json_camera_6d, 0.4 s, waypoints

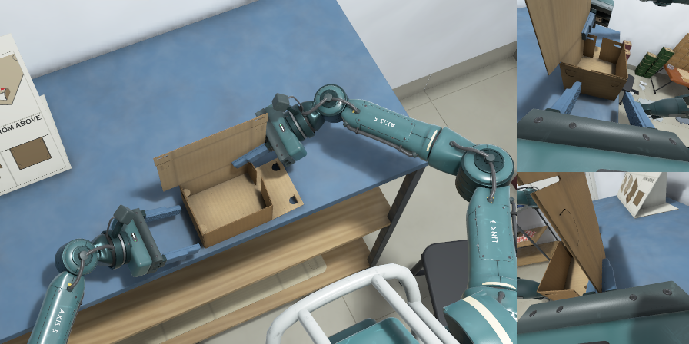R -39 -23 1328, -85 50 17, -42 -83 36, 1. L -140 109 1297, 81 -19 55, 45 80 -39, 76. Base. Camera 1262, 1 -44 -90
{"right": {"position": [-0.039, -0.023, 1.328], "rotation": [-0.319, -0.238, -0.917, -0.420, -0.833, 0.362], "gripper": 0.001}, "left": {"position": [-0.140, 0.109, 1.297], "rotation": [0.369, -0.569, -0.735, 0.452, 0.801, -0.393], "gripper": 0.076}, "base": [0.000, 0.000, 0.000]}

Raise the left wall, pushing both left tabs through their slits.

{"right": {"position": [-0.039, -0.023, 1.329], "rotation": [-0.320, -0.238, -0.917, -0.418, -0.833, 0.362], "gripper": 0.000}, "left": {"position": [-0.168, 0.082, 1.301], "rotation": [0.378, -0.515, -0.769, 0.314, 0.853, -0.417], "gripper": 0.055}, "base": [0.000, 0.000, 0.000]}
